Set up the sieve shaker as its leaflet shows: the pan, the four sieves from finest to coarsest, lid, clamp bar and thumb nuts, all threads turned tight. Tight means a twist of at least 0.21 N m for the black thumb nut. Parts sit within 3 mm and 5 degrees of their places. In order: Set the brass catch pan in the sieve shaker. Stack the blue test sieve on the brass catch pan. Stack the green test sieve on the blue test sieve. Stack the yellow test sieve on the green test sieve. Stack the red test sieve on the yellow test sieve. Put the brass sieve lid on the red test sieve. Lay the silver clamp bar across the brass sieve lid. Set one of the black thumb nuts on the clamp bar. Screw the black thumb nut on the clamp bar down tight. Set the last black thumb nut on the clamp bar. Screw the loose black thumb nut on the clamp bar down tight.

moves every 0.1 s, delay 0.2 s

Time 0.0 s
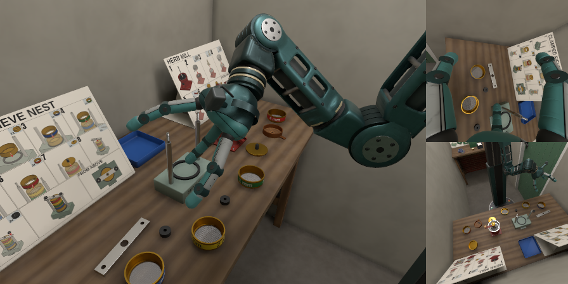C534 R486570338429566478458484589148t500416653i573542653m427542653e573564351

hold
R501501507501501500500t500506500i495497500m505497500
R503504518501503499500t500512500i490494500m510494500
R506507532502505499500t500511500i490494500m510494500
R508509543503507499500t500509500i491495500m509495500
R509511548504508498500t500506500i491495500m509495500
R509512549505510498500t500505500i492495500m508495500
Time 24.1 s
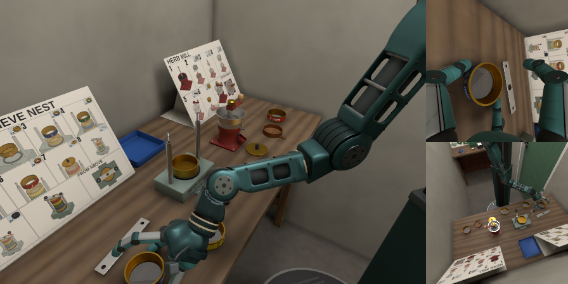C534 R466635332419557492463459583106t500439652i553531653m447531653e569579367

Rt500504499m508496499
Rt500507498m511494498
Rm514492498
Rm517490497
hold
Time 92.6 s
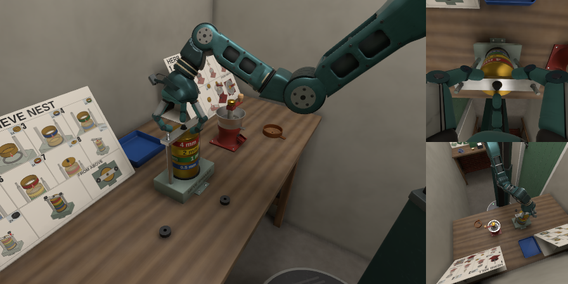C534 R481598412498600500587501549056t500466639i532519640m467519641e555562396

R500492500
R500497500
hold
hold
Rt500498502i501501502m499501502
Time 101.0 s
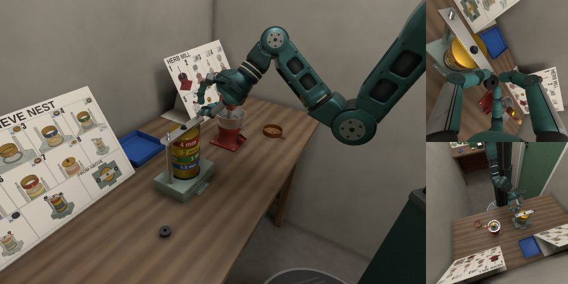C534 R496585422435566539517463591023t500477652i511506648m479512652e584576387

hold
hold
hold
hold
R494502503499500499500
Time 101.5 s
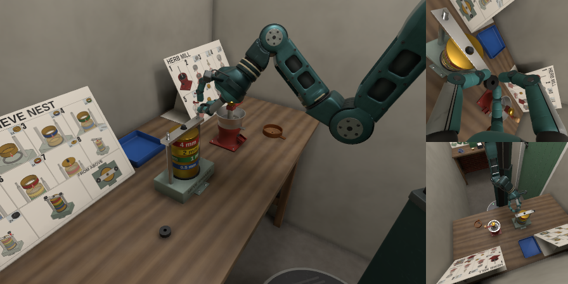C534 R496584423436565540518462591023t500477652i511506648m479512652e583576387

R489505507
R487505508500500499500
R489505506500500498500
R493502503
R498501501
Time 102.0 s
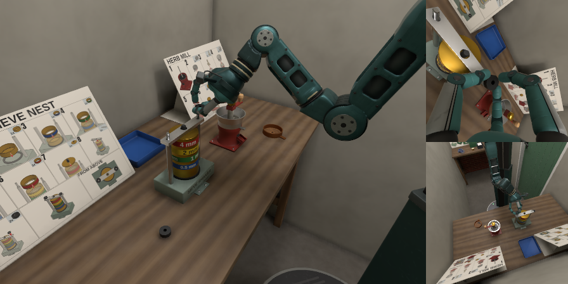C534 R491586425437567540517462591023t500477652i511506648m479512652e580575389

hold
hold
R500501500
R500503500
R501505500
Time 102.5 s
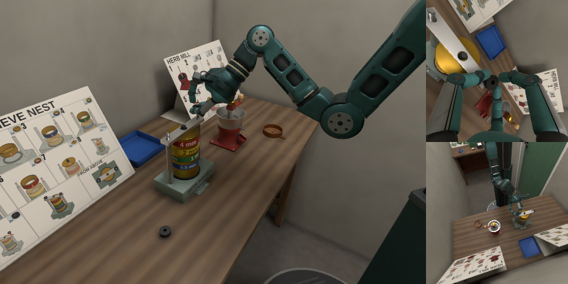C534 R490587426438567540517462591023t500477652i511506648m479512652e578574390

R501505500
R501506500
R500506500
R500506500
R500505500
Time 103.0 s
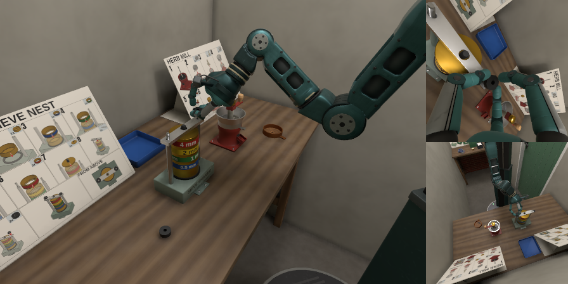C534 R490589426438567540517462591023t500477652i511506648m479512652e579575389

R500504500m509493496
hold
hold
R499499500t500506498m507495497
Rt500502499m502498499
R499498500t500499500m499500500
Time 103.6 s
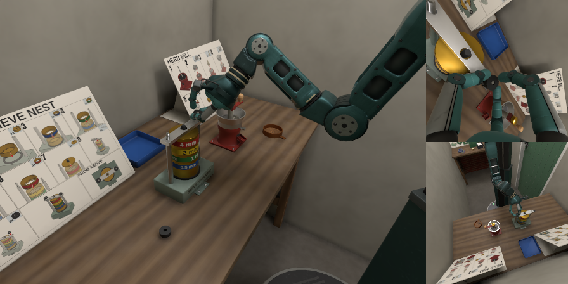C534 R490591426438567540517462591023t500477652i511506648m479512652e580575389

R499498500499501500500t500499500i501501500
R500499500496506498500t500498500i502501500m499501500
R501499500492511497500t500498500i503502501m499501500
R501498500489514496500t500494500i508505502m495503500
R501498499488515495500t500489500i516509503m489506500
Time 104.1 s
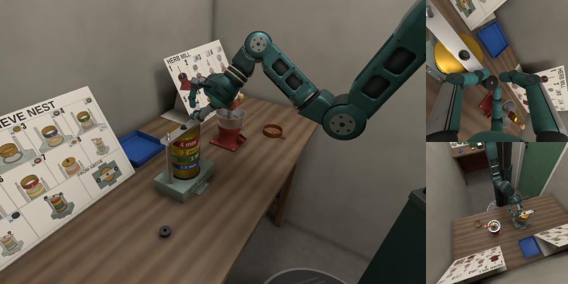C534 R490591426441570540521465591027t500475652i512507648m476514652e579575389

R501498499489515495500t500484500i521512503m486508500
R501499499490514496500t500486500i519511502
R500499499489514496500m494503500
R500499499489514496500i507504501
R500499500489514496500
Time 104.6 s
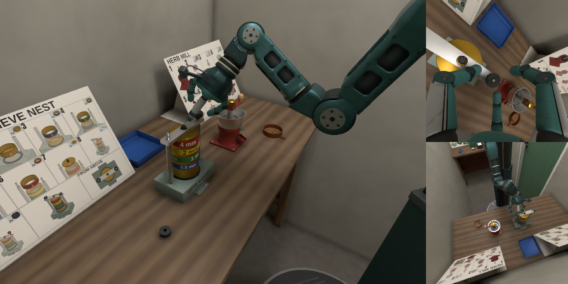C534 R491590425459583538544481588066t500458652i534519652m463522652e573572391

R500499501489515495500
R500499502490515495500
R501500503490514496500
R503502504489514496500
R504502504489515496500
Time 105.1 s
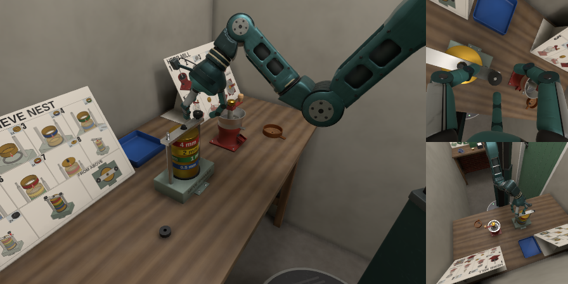C534 R492590425477593530565492576072t500456652i538522652m462522652e567569395

R504502504489515496500
R503502503489514495500
R504503503490514495500
R504503502491513496500
R506503503494508498500
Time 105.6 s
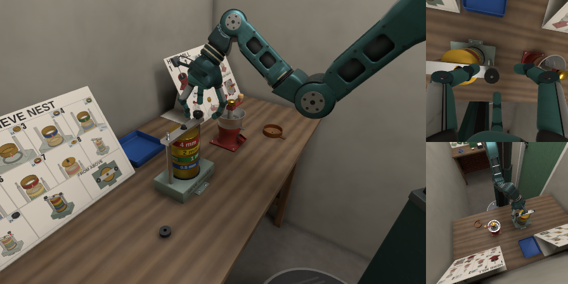C534 R494592427492599514583499556072t500456652i538522652m462522652e564566399

R508504505
R508503509
R506501512500500500500
R506500514t500502500
R508500514
